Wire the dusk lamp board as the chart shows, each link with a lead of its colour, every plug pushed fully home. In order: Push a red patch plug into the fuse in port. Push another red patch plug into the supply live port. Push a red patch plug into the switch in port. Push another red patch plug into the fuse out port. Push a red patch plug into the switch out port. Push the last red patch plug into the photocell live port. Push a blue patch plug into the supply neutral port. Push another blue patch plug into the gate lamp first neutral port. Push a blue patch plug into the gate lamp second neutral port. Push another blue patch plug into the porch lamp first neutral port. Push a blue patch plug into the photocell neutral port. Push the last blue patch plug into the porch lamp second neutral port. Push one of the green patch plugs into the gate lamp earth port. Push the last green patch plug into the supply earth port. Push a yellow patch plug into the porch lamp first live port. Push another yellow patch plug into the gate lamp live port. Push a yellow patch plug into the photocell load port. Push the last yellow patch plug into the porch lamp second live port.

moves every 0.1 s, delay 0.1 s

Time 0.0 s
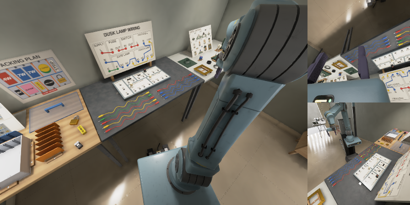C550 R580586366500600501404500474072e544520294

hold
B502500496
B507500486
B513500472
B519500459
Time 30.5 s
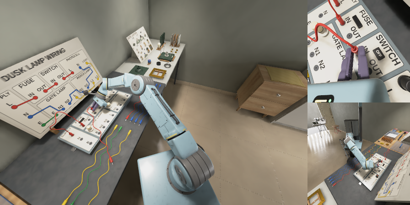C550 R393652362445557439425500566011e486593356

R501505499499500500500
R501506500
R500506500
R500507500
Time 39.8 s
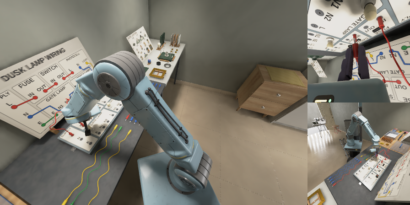C550 R402640338468584543419499442011e479543306

R472525517507500505500e472528502
R481521512504500504500
R487517506502499502500
R494510503
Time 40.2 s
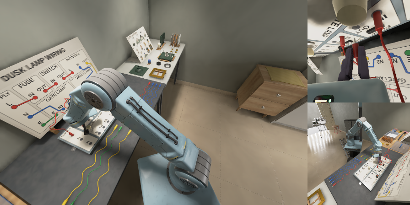C550 R389651346462577551419498441011e467555307

hold
hold
hold
hold
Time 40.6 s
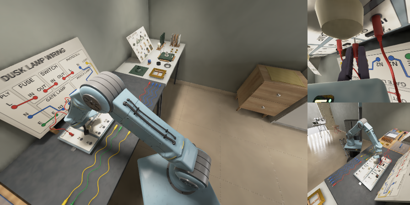C550 R388653346461576551419499441011e465557307

hold
hold
hold
hold
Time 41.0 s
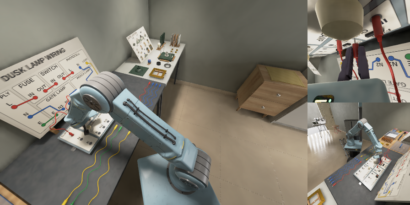C550 R388653346461577551419499441011e465557307

R500503499500501500500
R500506499499501499500
R500507500
R500507500
R500507500
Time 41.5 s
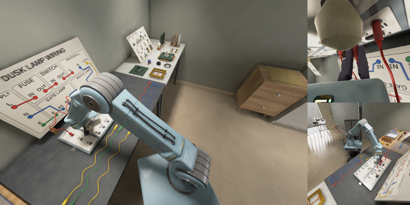C550 R388655346462577551419499442011e464559308

R500506500
R500506500
hold
hold
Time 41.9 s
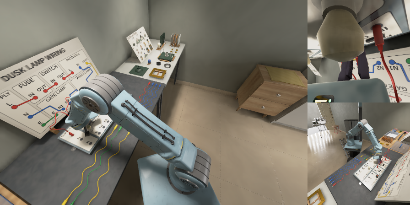C550 R388657346462577551419499442011e463559308

hold
R500508501
R500513501
R500515501
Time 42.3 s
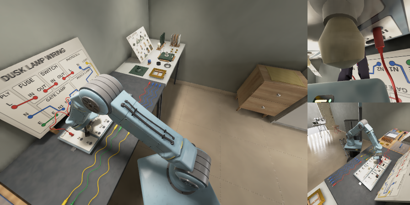C550 R388658346462577551419499442011e462560308

R500516501
hold
R500512501
hold
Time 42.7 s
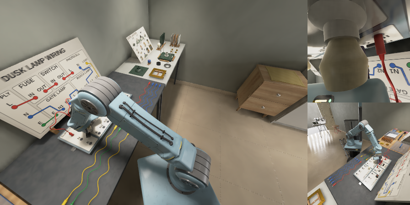C550 R387660346462576552419499442011e461562307

hold
R499507500499500499500
R499503499500501500516
R499502499
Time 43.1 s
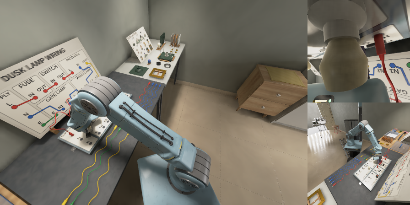C550 R388660346462576552419499442011e461561307

hold
hold
hold
hold
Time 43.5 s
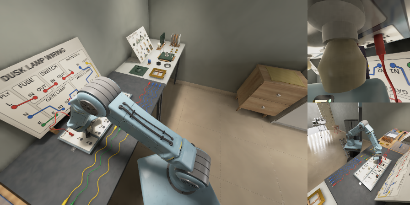C550 R388660346462576553418499442013e461561307

hold
hold
R500499499
R500494496
R502488491
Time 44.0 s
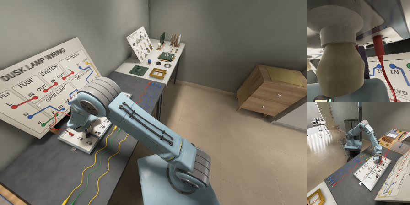C550 R388660345462576552418499443027e461561307

R514482488496500497500
R528480488492501494500
R537482493489503493500
R540487496486505491500
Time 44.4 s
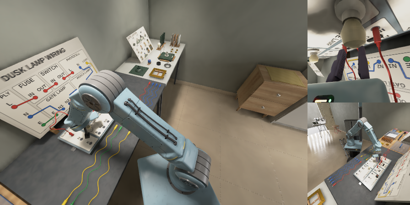C550 R394653341465580548418499443027e468554306

R539491499485506490500
R536493500485507491500
R533495500485508491500
R531496502485508492500
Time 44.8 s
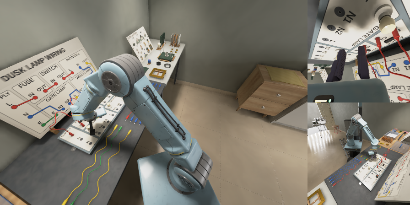C550 R410648340480592533413499451027e481546315

R529497504485509493500
R528497505485509493500
R526498505485509494500e520505525
R525499506484510494500
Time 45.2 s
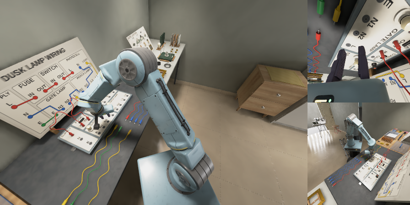C550 R423646341494599513407500463027e490545324

R524499507484510495500
R522500506485510496500
R521500507485511497500
R519501508485511497500
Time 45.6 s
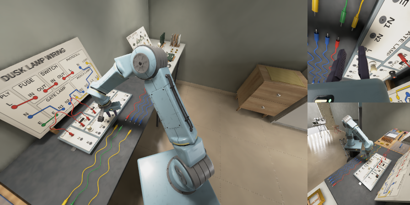C550 R433646344502600491403500477027e498548334

R519502509485510498500
R517503509485510498500
R516504510485511499500
R515506510485511500500
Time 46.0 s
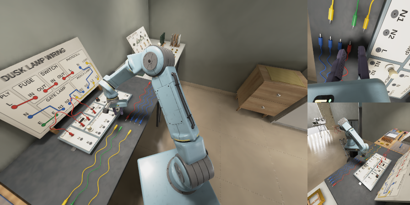C550 R441646348502595468400500493027e505553342

R513508511486511500500
R511510511486511501500
R508512510486511502500
R506513508486511502500
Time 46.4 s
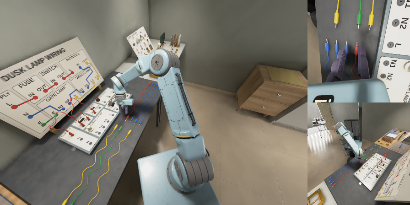C550 R447649353495585448401500511027e512560351

R503515507486511503500
R502515505486511503500e517528520
R502514504488510503500
R501512503491509503500
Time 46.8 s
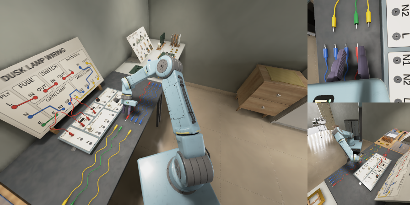C550 R449656356482572433404501527027e519572360

R500510501494506503500
R500508501496504502500
R500505500
hold
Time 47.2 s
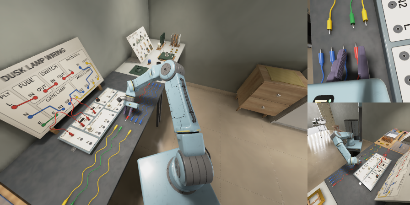C550 R449660357472564428407501536027e523579364

hold
hold
R500507500500499500497
R501514500499499500497
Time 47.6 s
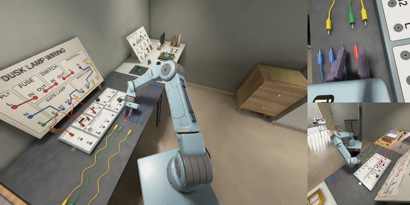C550 R449661357472564428407500537027e523579365

R501516500
R501514500500499500500
R500510500
R500507500
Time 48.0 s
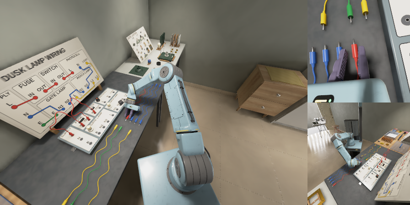C550 R450667357473563427406501535024e522584366

R500503500
R500501500
R500501500500500500476
hold
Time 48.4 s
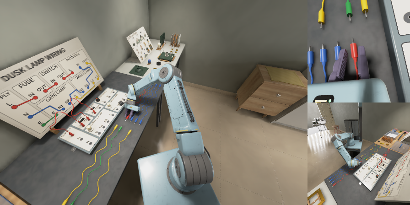C550 R450668357473563427406501535024e521585367

hold
hold
hold
hold
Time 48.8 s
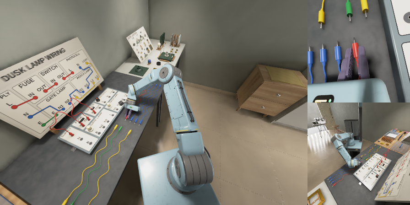C550 R450668357473563427406501535011e521585367

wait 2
R500494500503499499500
R500488500506497497500
R500484499510494496500
R499484499513492496500
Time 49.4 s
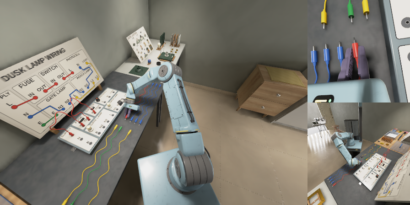C550 R450665357477568431405501532011e520581365

R499483499515491496500
R499483500515491496500
R498483500515491497500
R496483500515491497500e489475480
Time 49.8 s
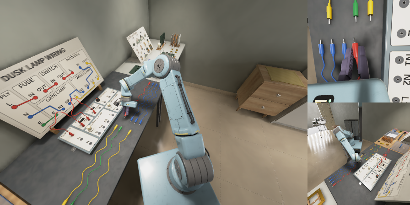C550 R449658357490583445402500519011e514568357

R493484501516491497500
R491485502516491498500
R488486503515491499500
R486489504515491500500
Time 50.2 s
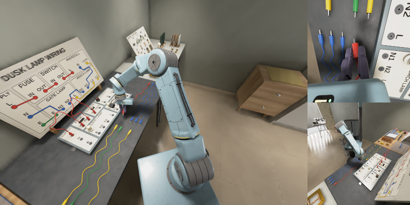C550 R446651357498594466400500506011e509557348

R483492505516491500500
R482494505516491500500
R481496506516492501500
R480497507516492502500
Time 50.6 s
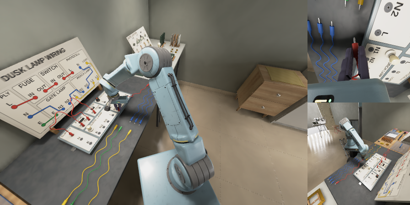C550 R439647359501599489400500492011e502552339

R479497506515491502500
R479498506515491502500
R478500507516491503500
R477500508516491504500
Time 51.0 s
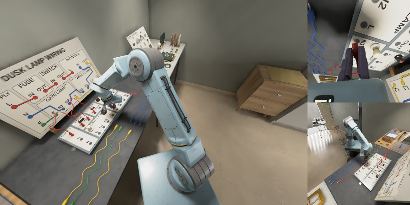C550 R429647362497599512402500479012e494550333

R476501508515492505500
R475501508515492505500
R473502509515491505500e482504488
R472503509515491506500e481506489
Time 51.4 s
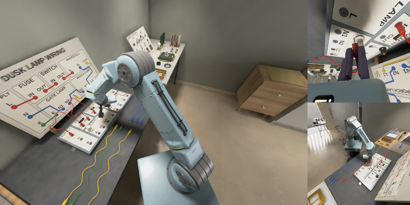C550 R418647365487593533406500466012e487549326

R470505511514491507500e477508486
R469505510514492507500e474510484
R471506510513493506500
R474509509510494505500
